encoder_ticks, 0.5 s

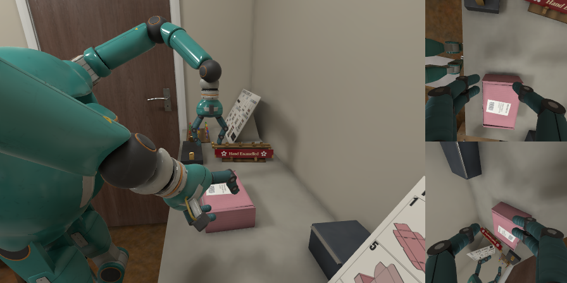R joints 114 90 -135 121 28 -2 -88, 475 -260 156, 56 50 -65, -74 -5 -67, 55, tips 0 -37 145, 12 36 147, -12 35 146. L joints 125 40 -122 90 131 -57 -126, 477 88 170, -5 -3 -100, 100 6 -5, 56, tips 0 37 145, 12 -36 146, -12 -36 147. Torso joints 482. Base. Camera 430 -646 425, 8 94 -33, 100 -9 -2
3351,3073,510,3426,2369,2028,1047,55,0,-37,145,12,36,147,-12,35,146,3468,2508,655,3070,3536,1395,617,56,0,37,145,12,-36,146,-12,-36,147,482,0,0,2048

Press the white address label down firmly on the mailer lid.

done
